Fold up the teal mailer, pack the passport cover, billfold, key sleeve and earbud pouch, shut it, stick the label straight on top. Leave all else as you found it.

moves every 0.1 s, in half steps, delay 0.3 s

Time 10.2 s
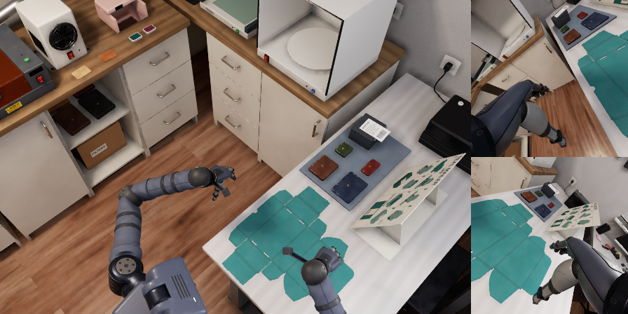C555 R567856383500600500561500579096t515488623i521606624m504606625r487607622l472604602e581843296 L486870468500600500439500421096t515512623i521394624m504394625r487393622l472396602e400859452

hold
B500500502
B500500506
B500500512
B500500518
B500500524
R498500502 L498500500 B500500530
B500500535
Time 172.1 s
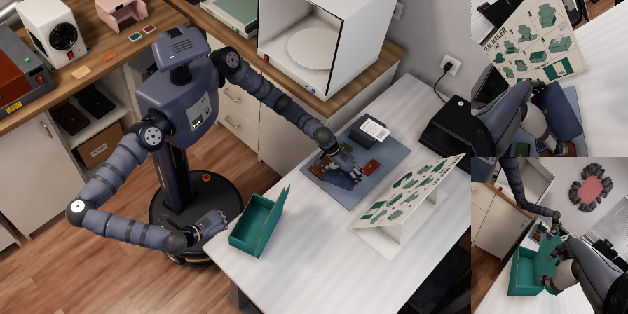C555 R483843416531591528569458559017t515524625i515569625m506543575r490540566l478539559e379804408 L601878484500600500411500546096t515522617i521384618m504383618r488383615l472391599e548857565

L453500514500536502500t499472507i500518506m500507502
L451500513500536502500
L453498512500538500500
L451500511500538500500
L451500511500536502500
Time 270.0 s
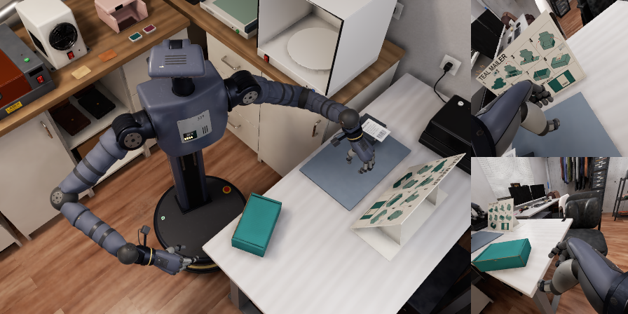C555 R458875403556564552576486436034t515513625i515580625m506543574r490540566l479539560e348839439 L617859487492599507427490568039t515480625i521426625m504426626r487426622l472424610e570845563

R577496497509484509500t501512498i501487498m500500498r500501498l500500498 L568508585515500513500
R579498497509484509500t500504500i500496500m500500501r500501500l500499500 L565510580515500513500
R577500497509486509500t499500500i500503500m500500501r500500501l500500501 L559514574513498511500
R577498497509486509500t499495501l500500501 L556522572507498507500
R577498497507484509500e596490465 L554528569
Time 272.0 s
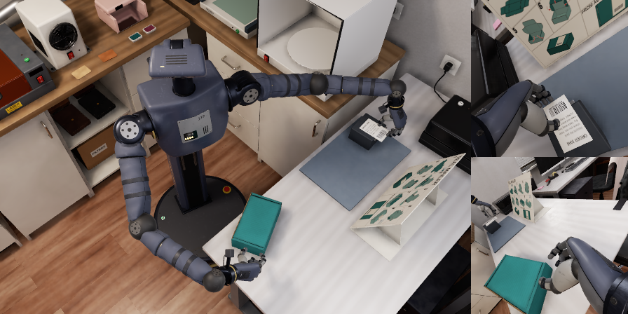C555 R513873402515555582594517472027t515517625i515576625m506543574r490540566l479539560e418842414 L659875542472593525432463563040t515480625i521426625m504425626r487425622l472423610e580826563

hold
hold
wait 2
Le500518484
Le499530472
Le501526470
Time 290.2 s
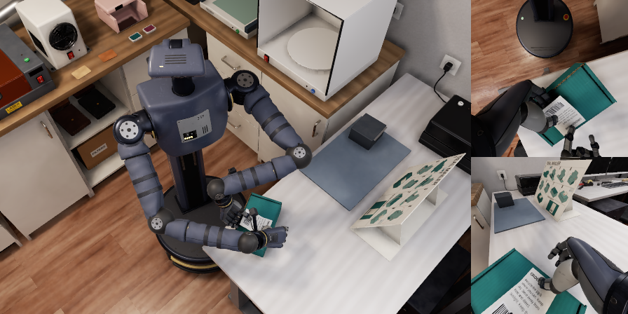C555 R535884431501581559600501497028t516517625i515576625m506543574r490540566l479539560e433846421 L507882441575558469550419470017t515472624i521436626m505444621r488441620l472433609e554820470

L506510503m500475505r499489502
L506510503m500476505r499490502
L506510503m500477505
Rt493503499 L506510501m500478505r499493501
L506510501r499495501
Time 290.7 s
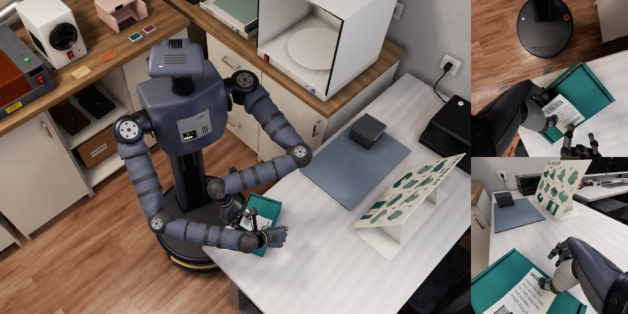C555 R534884431501581559600501497028t515517624i515576625m506543574r490540566l479539560e433846421 L507881441575558469550419470020t515471624i521436626m504437623r488433621l472433609e555819470

Lm500481504r499497501
Li501500500r499499501
L506512503m500483503r499500500
Lm500484503r500502500
L504512502m500485503r500503499
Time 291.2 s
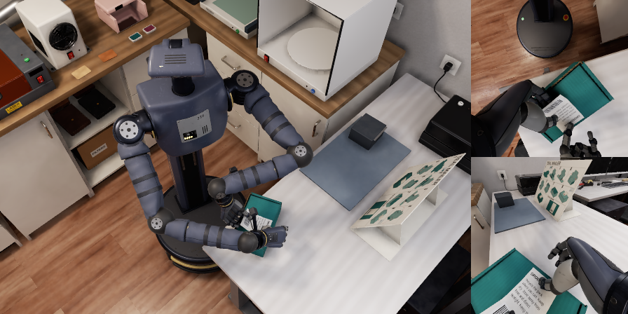C555 R534884432501581559600501497028t515517624i515576625m506543574r490540566l479539560e433846421 L508880440575558469550419469022t515471624i521435626m504432626r487430623l472433609e555819470

L504510502m500486502r501504499
L506504503i500500499m499487502r501504499
L504496502
Rt493503500 L493494507m500490501
L479496512i500499500m500494500
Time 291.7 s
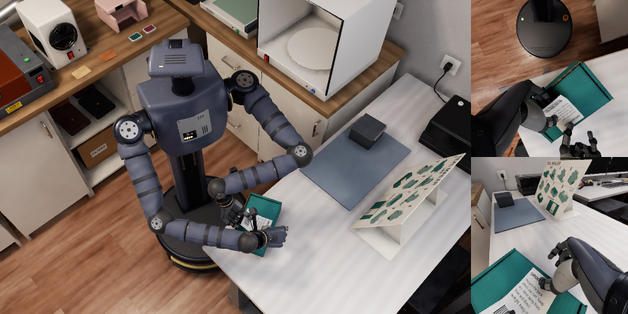C555 R534884431501581559600501497028t515517624i515576625m506543574r490540566l479539560e433846421 L508880440575558469550419469022t515471624i522436626m504432627r487433622l472433609e555819470

R498510498t493504500 L468500515m500497500
L464500515i500500501m500499500
Rt493504499 L465500513m500508498
L467500513m500511498
L481500508m500509498
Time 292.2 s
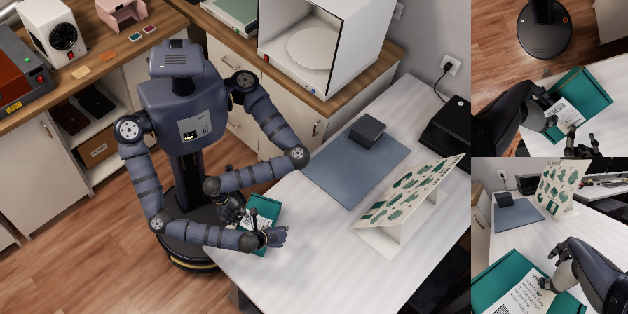C555 R534884431501581559600501497028t515517625i515576625m506543574r490540566l479539560e433846421 L503879443576558469549419468027t515471624i521436625m504424628r488435622l472433609e552819468

L496500502
hold
L502502498
hold
hold
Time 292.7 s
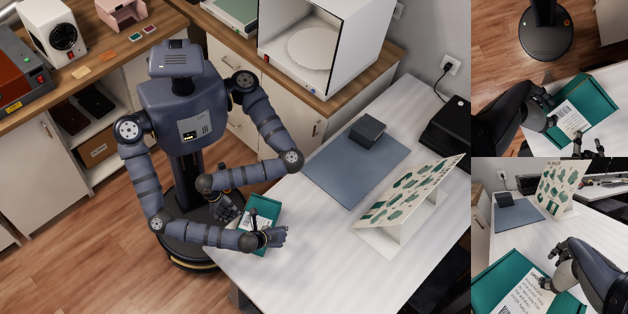C555 R534884431501581559600501497027t515517625i515576625m506543574r490540566l479539560e433846421 L498879445576557469549419468021t515471624i521436626m504435626r488435622l472433609e547820466

hold
L502502498
hold
L502502498
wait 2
R492492499500500496500t498505499i500498500 L502490526t500508500i500491500m500492500r500492500l500492500
R482476502499500494500t500516497i501486498m500500498r500500498l500500498 L499478554t500515500i500485500m500486500r500486500l501488500e510476499
R461480510499500494500t505527493i503473493m500500497r500500497l501500497 L498474566r500486500e507462495
R440496518501500494500t505532489i504468489m500500497 L498474568l501493500e504470496
R432508520501500494500t500489502i498509502m500500501r500500501l500500501 L496472566l500496500e499462492
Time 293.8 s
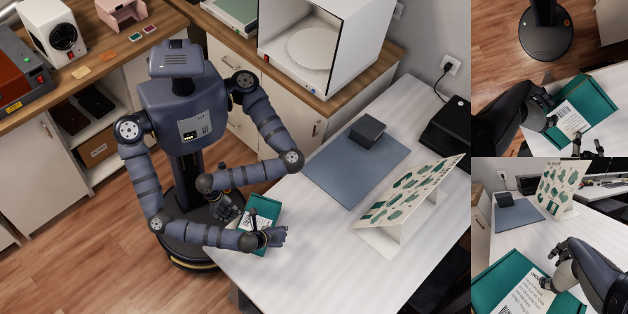C555 R534884431502581559600500497025t512519624i515576625m506543574r490540566l479539560e432846420 L498878447576558469549419468023t515472624i521434626m504434626r488434622l472432609e548821466

R438510516i497520506 L498476560e495464491
R463518511 L501486536e496482496
R490522503t500491502m500500501l500500501 L501496512
R500518500
R500506500
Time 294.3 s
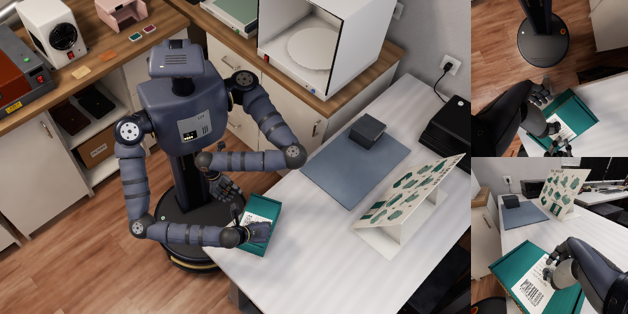C555 R519882435506581558600495497009t515530623i516565624m506543573r491540565l479539558e414850419 L497871465576557469549419468050t515486624i521421626m504421626r488420622l473419609e548811464

R496496504
R489486507t498499500
R483488508
R481500508
R487514505
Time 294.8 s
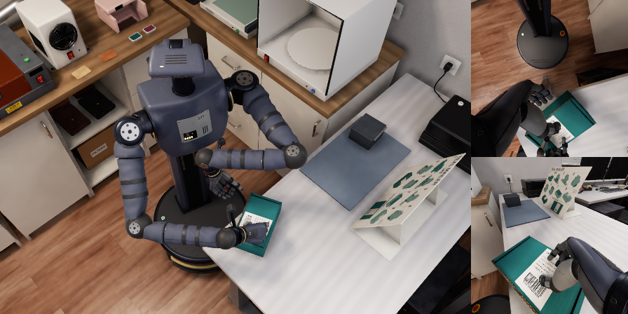C555 R518884436505581559600495497022t516521624i515573626m506543574r490540566l478539559e413851419 L497870466576558469549419468050t515486624i521421626m504421626r488420622l473419609e548810464

R496518502
R500512500
hold
R496496504t498500500
R489486505
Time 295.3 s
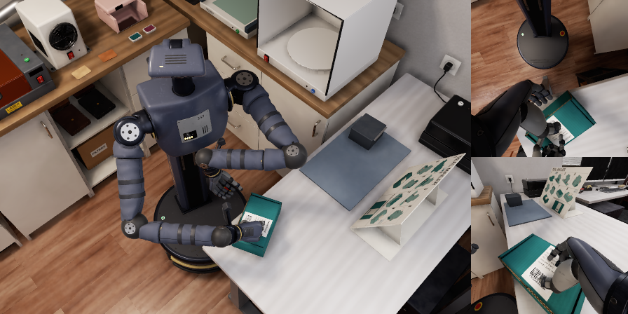C555 R514885437506581559600495497023t516520624i515573626m506543574r490540566l478539559e409852420 L497870466576558469549419468050t515486624i521421626m504421626r488420622l473419609e548810464

R485488507500500498500
R483500508
R487512505
R496518502
R500514500
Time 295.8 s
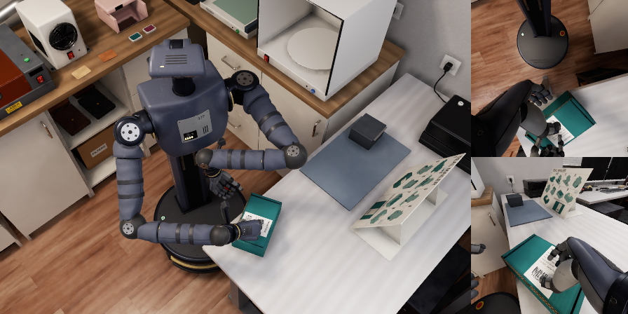C555 R512883438506581558600495497022t515521624i515573626m506543574r490540566l478539559e407852419 L497870466576558469549419468050t515486624i521421626m504421626r488420622l473419609e548810464

Rt499500500
hold
Rt498501500
hold
Rt497501500
hold
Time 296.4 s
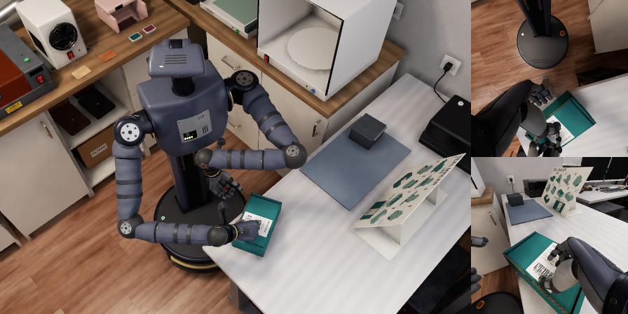C555 R511885438506581559600495497022t516521624i515573625m506543574r490540566l478539559e405852420 L497870466576557469549419468050t515486624i521421626m504421626r488420622l473419609e548810464

Ri500500499
hold
Rt496501500 L500498502
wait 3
R500482498t495490500i500510500 L498492502t500507500i500492500m500492500r500493500l500492500
R497458490t495483500i500514501 L492482503t500510500i500490500m500489500r500490500l500493500
R489444467t500485500 L490478503e487478491
R479450448t502493500 L489480505e485474491
R475452427t503499500 L487480505e485474491
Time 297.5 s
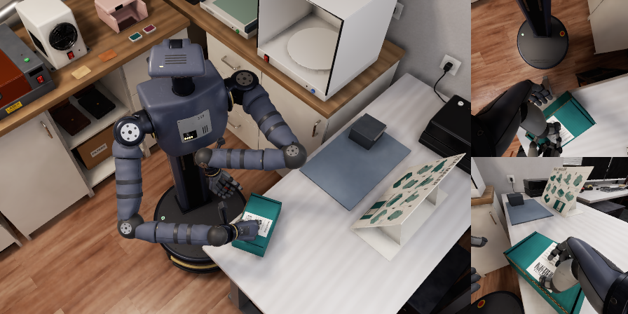C555 R510884438505581559600495497024t514520624i515574625m506543574r490540566l478539559e405852420 L497869467576558469549419468052t515487624i521419626m504420626r488419622l473417609e548810464

R472456413 L490480503e489468491
R470456409e494462477 L492480503
R470456409e496458480 L489480505
R468456409 L489480505
R470462417 L491482505e490478495
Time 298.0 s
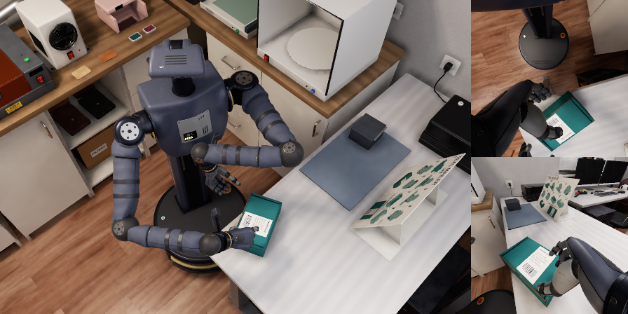C555 R505870422506581558600495497044t514506624i515587626m506543574r490540566l478539559e402845414 L494864468576558469549419468070t515496624i521411626m504410626r488410622l473412609e544803461

R483474448 L494488501
hold
hold
hold
hold
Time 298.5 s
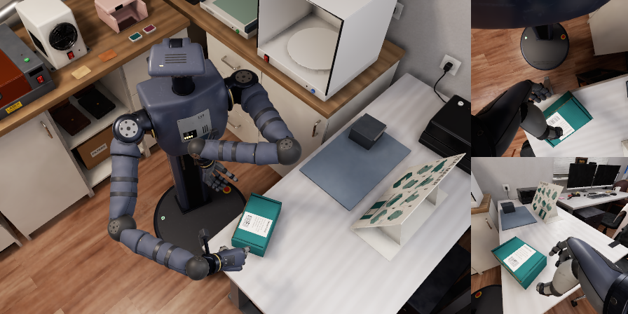C555 R498859400506581559600494497044t515506624i515587626m506543574r490540566l478539559e403835410 L491859469576557469549419468070t515496624i521411626m504410626r488410622l473412609e541798460

hold
hold
R502502500
hold
hold
hold
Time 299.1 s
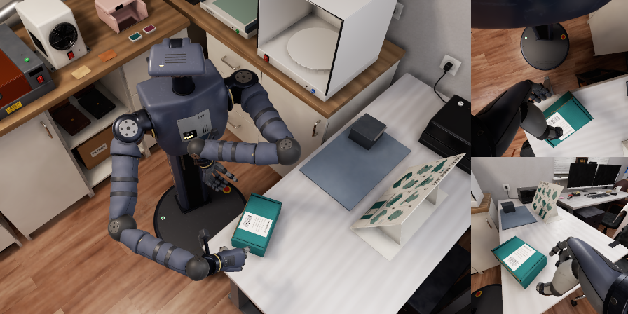C555 R498860400506581559600495497044t515506624i515587626m506543574r490540566l478539559e403835410 L491859469576558469549419468070t515496624i521411626m504410626r488410622l473412609e541798460

hold
hold
hold
hold
hold
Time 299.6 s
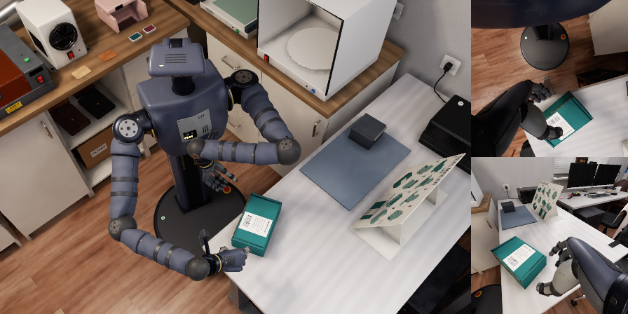C555 R498860400506581559600495497044t515506624i515587626m506543574r490540566l478539559e403835410 L491859469576558469549419468070t515496624i521411626m504410626r488410622l473412609e541798460

hold
hold
hold
hold
hold
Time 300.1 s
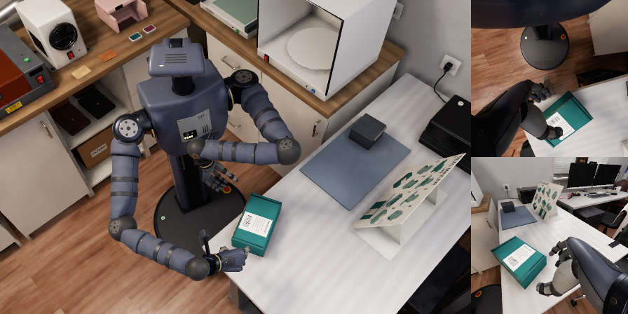C555 R498860400506581559600495497044t515506624i515587626m506543574r490540566l478539559e403835410 L491859469576558469549419468070t515496624i521411626m504410626r488410622l473412609e541798460

done
